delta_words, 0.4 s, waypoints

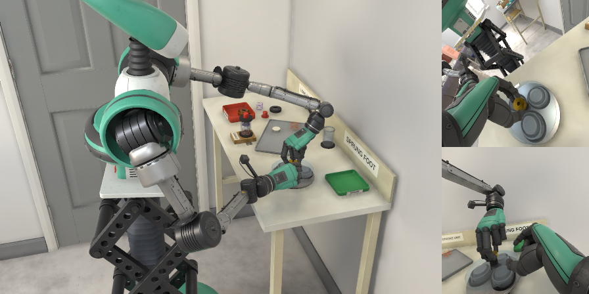R 215 933 1404, 36 46 81, 86 -50 -10, 21, tips 16 22 124, 15 72 126, 7 44 74, -10 40 66, -21 39 59. L 232 949 1483, 0 100 -1, 96 0 29, 24, tips 14 -27 124, 24 -67 126, 6 -63 125, -10 -43 56, -22 -42 51. Base. Camera 1020, -2 51 86, 100 3 0

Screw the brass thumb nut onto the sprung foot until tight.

R right 0 open 1t500500500i500500500m500500500r500500499l500500500 L away 4 ccw 1 open 3t500501500i500498500m500499500r500500500l500500500 B500500500
